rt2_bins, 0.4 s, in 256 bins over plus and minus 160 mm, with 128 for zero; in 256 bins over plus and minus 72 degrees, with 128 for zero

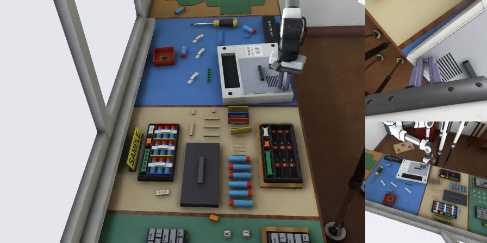R 424 294 814, 0 1 -100, 93 37 1, 13. Base. Camera -135 1232 1679, 56 -46 -69, -69 -72 -8

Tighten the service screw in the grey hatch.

0 128 128 128 128 128 129 254 128 128 128
